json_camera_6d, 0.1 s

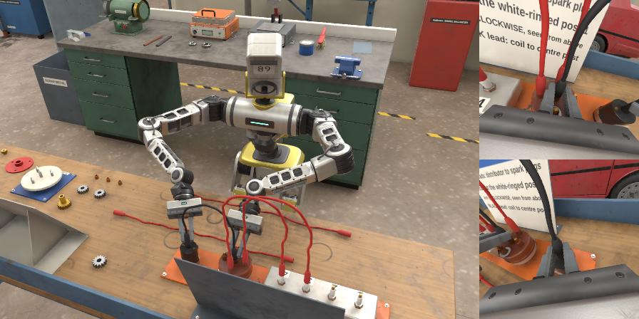R -165 246 1285, 14 90 -42, -99 10 -10, 17. L -13 280 1236, -31 87 -37, -93 -20 31, 17. Base. Camera 1070, -3 -82 -58
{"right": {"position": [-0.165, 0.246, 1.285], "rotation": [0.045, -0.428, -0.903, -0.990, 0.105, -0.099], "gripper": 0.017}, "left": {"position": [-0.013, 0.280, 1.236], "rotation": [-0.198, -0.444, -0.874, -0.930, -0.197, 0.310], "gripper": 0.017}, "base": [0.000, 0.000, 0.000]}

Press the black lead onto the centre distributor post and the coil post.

{"right": {"position": [-0.166, 0.255, 1.292], "rotation": [0.045, -0.403, -0.914, -0.989, 0.108, -0.096], "gripper": 0.000}, "left": {"position": [-0.013, 0.287, 1.241], "rotation": [-0.205, -0.421, -0.884, -0.930, -0.197, 0.310], "gripper": 0.000}, "base": [0.000, 0.000, 0.000]}
